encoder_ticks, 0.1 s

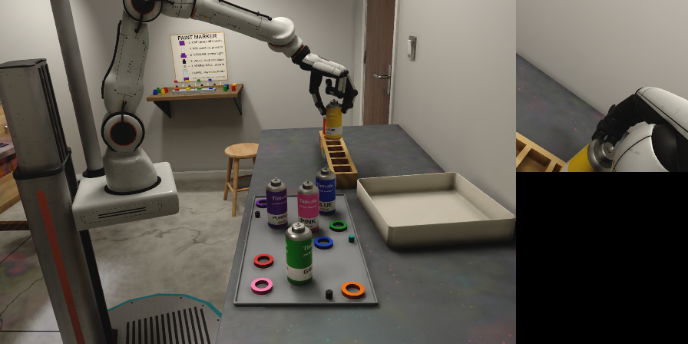R joints -2 11 100 -40 36 35, 726 -23 215, 11 -5 -99, 93 -35 12, 43, tips 21 34 176, 34 98 178, 9 99 178, -14 60 79, -31 59 72. Torso joints 481. Base. Camera 142 -1244 517, 23 90 -36, 96 -27 -6
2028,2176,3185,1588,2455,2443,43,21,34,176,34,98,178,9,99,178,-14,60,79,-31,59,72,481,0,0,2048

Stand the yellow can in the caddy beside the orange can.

1970,2225,3142,1529,2474,2521,29,23,52,173,32,89,176,9,90,175,-14,60,79,-31,59,72,481,0,0,2048
